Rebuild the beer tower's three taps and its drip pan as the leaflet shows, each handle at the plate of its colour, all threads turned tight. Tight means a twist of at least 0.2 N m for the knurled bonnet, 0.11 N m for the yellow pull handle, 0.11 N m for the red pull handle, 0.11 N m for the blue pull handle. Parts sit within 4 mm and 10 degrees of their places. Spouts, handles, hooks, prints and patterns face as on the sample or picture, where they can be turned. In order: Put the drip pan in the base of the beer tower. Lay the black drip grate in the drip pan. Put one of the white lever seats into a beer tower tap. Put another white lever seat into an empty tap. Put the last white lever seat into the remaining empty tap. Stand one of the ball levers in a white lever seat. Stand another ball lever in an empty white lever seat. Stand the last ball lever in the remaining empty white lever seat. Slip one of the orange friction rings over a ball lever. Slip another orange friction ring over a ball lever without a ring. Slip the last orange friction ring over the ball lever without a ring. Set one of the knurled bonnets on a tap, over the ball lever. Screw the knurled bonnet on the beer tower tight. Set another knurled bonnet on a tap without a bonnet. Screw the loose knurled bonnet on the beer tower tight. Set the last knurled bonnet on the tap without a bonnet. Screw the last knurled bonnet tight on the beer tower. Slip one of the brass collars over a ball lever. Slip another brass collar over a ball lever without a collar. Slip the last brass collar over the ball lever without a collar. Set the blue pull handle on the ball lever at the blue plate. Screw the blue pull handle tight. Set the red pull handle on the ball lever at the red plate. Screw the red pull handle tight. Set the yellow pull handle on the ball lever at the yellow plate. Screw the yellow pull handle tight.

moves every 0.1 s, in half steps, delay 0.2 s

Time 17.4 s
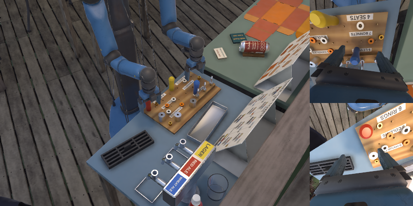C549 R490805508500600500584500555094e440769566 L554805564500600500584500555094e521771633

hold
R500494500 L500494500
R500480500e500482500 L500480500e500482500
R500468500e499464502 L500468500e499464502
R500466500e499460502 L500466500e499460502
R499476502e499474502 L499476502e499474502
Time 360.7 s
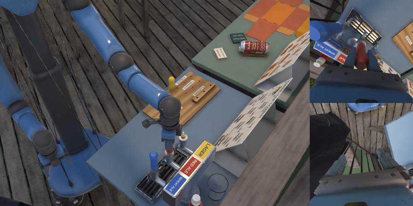C549 R390798415500600500584500554094e340761474 L513756417499600500530500596034e466705481

L500500500500618500500
L500500500500620500500
L500500500499620502500
L500500500499618502500
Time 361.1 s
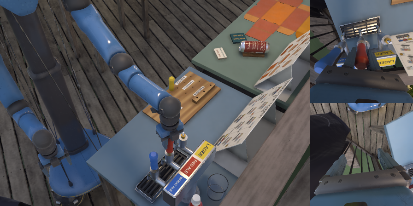C549 R390798415500600500584500554094e340761474 L513757417500600500593500537034e466705482

L498500499498618499500
L498500499498618499500
L500500500499618502500
L500500500499620502500
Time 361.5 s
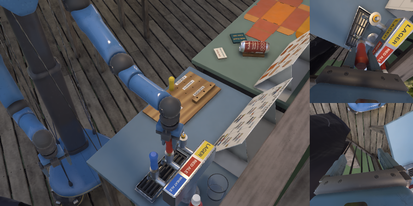C549 R390798415500600500584500554094e340761474 L513757417500600500586500450034e466706482

L498500499498618499500
L498500499498618499500
L500500500499618502500
L500500500499618502500
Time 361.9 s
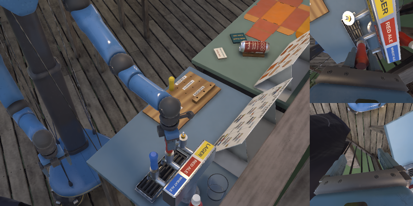C549 R390798415500600500584500554094e340761474 L513757417500600500525500403034e466706482

L500500500499610502500
L500500500500570500500
hold
hold
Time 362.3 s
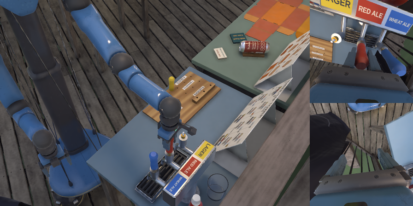C549 R390798415500600500584500554094e340761474 L513757417500600500437500422034e466705481

hold
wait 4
L499500502500500500510
L499500502500500500507
hold
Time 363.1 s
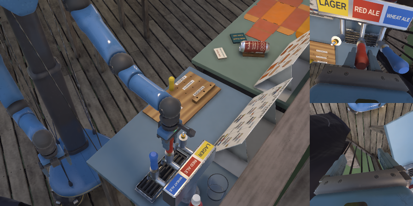C549 R390798415500600500584500554094e340761474 L513757417500600500434500425034e466705481

hold
hold
hold
L500498500500474500500
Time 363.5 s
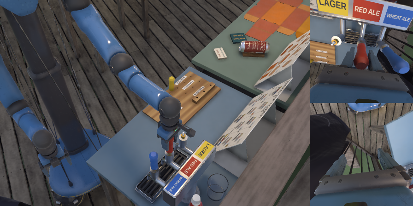C549 R390798415500600500584500554094e340761474 L513757417500600500434500425041e466706482

L500498500500426500500
L500500500500394500500
L500500500500384500500
L500500500500380500500
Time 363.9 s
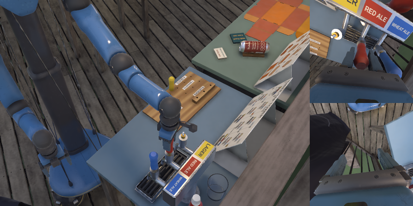C549 R390798415500600500584500554094e340761474 L513757417500600500465500406041e466705482

L499498502501380498500
L499498502501382498500
L500500500500382500500
L500500500502382501500
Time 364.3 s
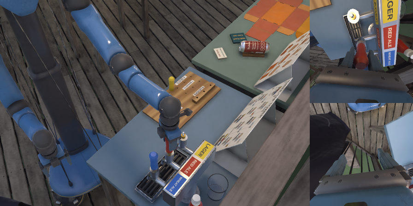C549 R390798415500600500584500554094e340761474 L513757417500600500552500414041e466706482

L500500500502382501500
L500500500500382500500
L499498502500382500500
L499498502500382500500
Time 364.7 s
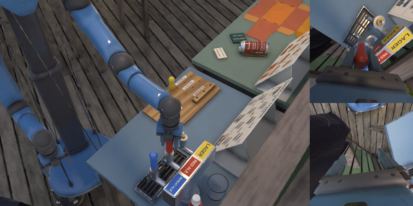C549 R390798415500600500584500554094e340761474 L513757417500600500597500476041e466705481

L500500500500382500500
L500500500502380501500
L499498502502380501500
L500498500501382498500
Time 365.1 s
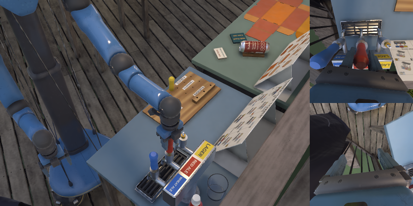C549 R390798415500600500584500554094e340761474 L513757417500600500579501561041e466706482

L500500500501382498500
L500500500500382500500
L499498502500382500500
L499498502500382500500
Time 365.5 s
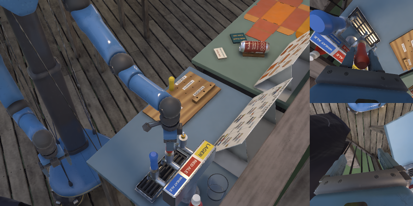C549 R390798415500600500584500554094e340761474 L513757417500600500490500599041e466705482

L500500500500382500500
L500500500500382500500
L500500500500382500500
L499500502502382501500
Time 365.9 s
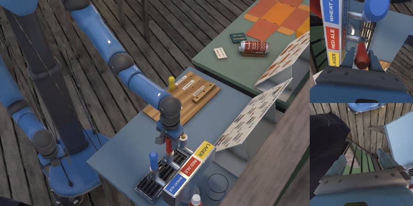C549 R390798415500600500584500554094e340761474 L513757417500600500416500554041e466706482

L499500502502380501500
L500498500501408498460
L498498499501456498500
hold
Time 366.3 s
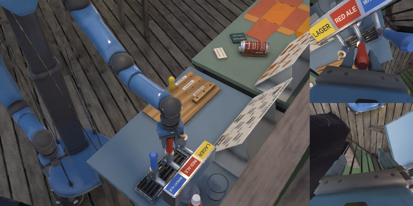C549 R390798415500600500584500554094e340761474 L513757417499600500405499470041e466706482

hold
hold
hold
L500500500500528500500
L500500500499574502500
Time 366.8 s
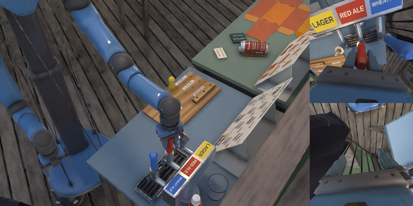C549 R390798415500600500584500554094e340761474 L513757417500600500409500460034e466706482

L500500500499606502500
L500500500499618502500
L499500502499618502500
L499500502497618501500
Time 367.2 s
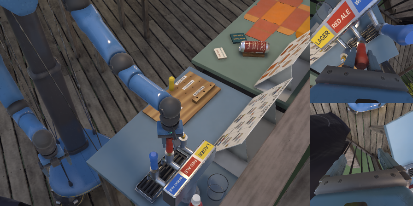C549 R390798415500600500584500554094e340761474 L513757417500600500400500496034e466705481

L499500502498618499500
L500500500500618500500
L500500500500618500500
L500500500500618500500
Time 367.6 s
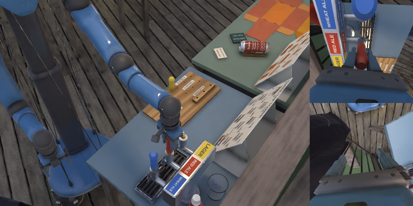C549 R390798415500600500584500554094e340761474 L513757417500600500443500582034e466706482

L500500500500618500500
L500500500500618500500
L499500502500620500500
L499500502500620500500
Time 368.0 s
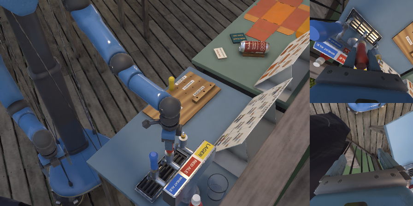C549 R390798415500600500584500554094e340761474 L513757417500600500529500596034e466706482

L502500501500618500500
L502500501500618500500
L500500500500618500500
L500500500500618500500
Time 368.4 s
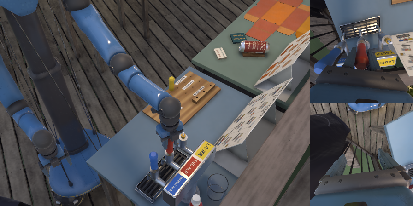C549 R390798415500600500584500554094e340761474 L513757417500600500593500537034e466706482

L500500500500620500500
L500500500498618499500
L500500500498618499500
L500500500500618500500
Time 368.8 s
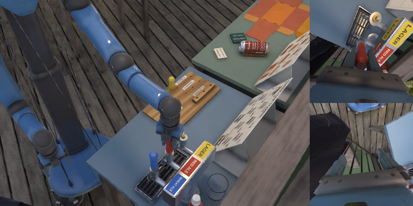C549 R390798415500600500584500554094e340761474 L513757417499600500586501450034e466705482

L500500500500618500500
L500500500498620499500
L500500500497620501500
L500500500499618502500
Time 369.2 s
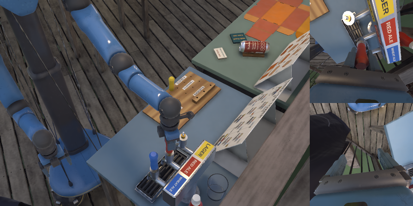C549 R390798415500600500584500554094e340761474 L513757417500600500526501403034e466705481

L500498500500592500500
L500498500500544500500
hold
hold
